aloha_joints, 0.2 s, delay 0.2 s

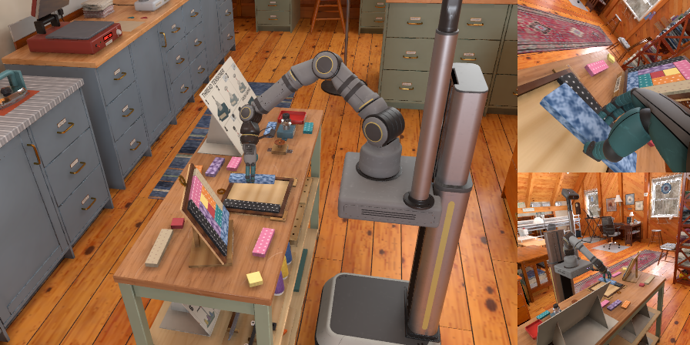R joints 34 49 33 91 16 57 -113, 483 43 863, 0 4 -100, -9 100 4, 35, tips 12 14 104, 18 61 105, 3 62 105. Torso joints 549. Base. Camera 103 1377 1796, 22 -81 -55, -97 -23 -5
[0.587, 0.851, 0.583, 1.580, 0.281, 0.990, -1.979, 0.43, 0.012, 0.014, 0.104, 0.018, 0.061, 0.105, 0.003, 0.062, 0.105, 0.549, 0.000, 0.000, 0.000]

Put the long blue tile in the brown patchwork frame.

[0.555, 0.893, 0.590, 1.511, 0.148, 1.203, -2.165, 0.25, 0.014, 0.029, 0.102, 0.017, 0.052, 0.103, 0.003, 0.056, 0.104, 0.549, 0.000, 0.000, 0.000]
